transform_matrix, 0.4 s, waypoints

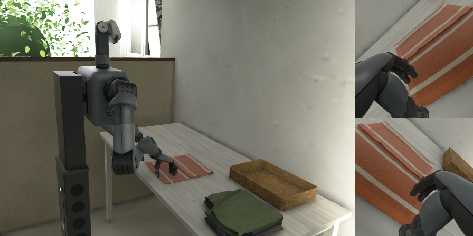R 341 -108 849, 4 0 -100, 100 -2 4, 61, tips 17 8 124, 27 86 125, 6 86 124, -16 86 121. L 356 120 849, 3 -1 -100, -100 9 -4, 62, tips 17 -8 124, 27 -86 124, 6 -86 124, -16 -86 121. Base. Camera -355 -1333 1548, 51 82 -27, 86 -52 4
right matrix: 0.019 0.999 0.038 0.341 1.000 -0.019 0.001 -0.108 0.002 0.038 -0.999 0.849; gripper: 0.061; thumb: 0.017 0.008 0.124; index: 0.027 0.086 0.125; middle: 0.006 0.086 0.124; ring: -0.016 0.086 0.121
left matrix: -0.093 -0.995 0.035 0.356 -0.996 0.092 -0.007 0.120 0.003 -0.035 -0.999 0.849; gripper: 0.062; thumb: 0.017 -0.008 0.124; index: 0.027 -0.086 0.124; middle: 0.006 -0.086 0.124; ring: -0.016 -0.086 0.121
base: 0.000 0.000 0.000

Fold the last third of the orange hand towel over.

right matrix: 0.028 0.999 0.023 0.339 1.000 -0.028 -0.002 -0.111 -0.001 0.023 -1.000 0.818; index: 0.028 0.086 0.125; ring: -0.017 0.086 0.121
left matrix: -0.092 -0.995 0.023 0.355 -0.996 0.092 -0.008 0.119 0.006 -0.024 -1.000 0.818; thumb: 0.017 -0.007 0.124; index: 0.028 -0.086 0.124; ring: -0.017 -0.086 0.121
